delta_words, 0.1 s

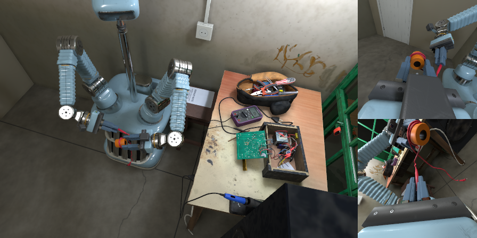R -268 941 599, 93 33 -15, -35 70 -62, 8. L -200 902 502, -98 20 2, 2 0 100, 37. Camera 1729, 3 82 58, 100 -4 0

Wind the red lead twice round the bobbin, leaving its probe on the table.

R right 45 down 5 away 2 tipnear 7 ccw 2 tipleft 4 close 8 L right 42 up 2 away 6 ccw 2 tipright 7 close 10
